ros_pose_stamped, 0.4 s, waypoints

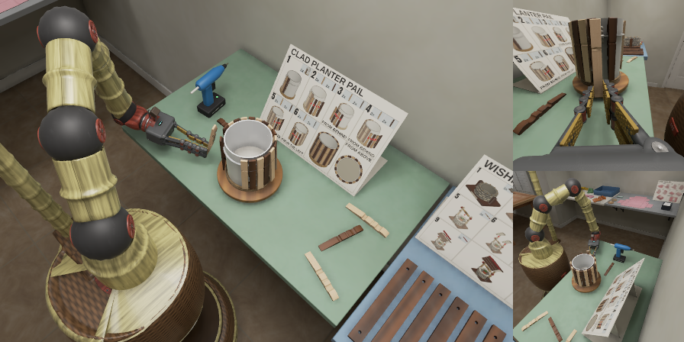R 418 139 71, 38 -90 -20, -92 -38 -1, 18. Base. Camera 23 -472 1001, 40 38 -83, 69 -72 0
pose: {position: {x: 0.4175, y: 0.1393, z: 0.0705}, orientation: {x: 0.642, y: -0.433, z: 0.528, w: 0.349}}
gripper: {position: 0.0184}
base: {forward: 0.0000, left: 0.0000, turn_left: 0.000}

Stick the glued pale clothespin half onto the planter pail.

pose: {position: {x: 0.4180, y: 0.0944, z: 0.0723}, orientation: {x: 0.609, y: -0.366, z: 0.605, w: 0.359}}
gripper: {position: 0.0159}
base: {forward: -0.0001, left: 0.0001, turn_left: 0.000}
